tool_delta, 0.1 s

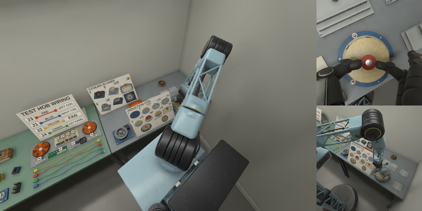R 241 1063 799, 8 93 35, 100 -8 -1, 33, tips 0 -31 158, 30 109 169, 0 25 160, -30 109 169. Base. Camera 1132, 0 82 57, 100 0 0

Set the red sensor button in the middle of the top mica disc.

R495498514496498498485t500502499i500500500m500496499r500500500 B500500500
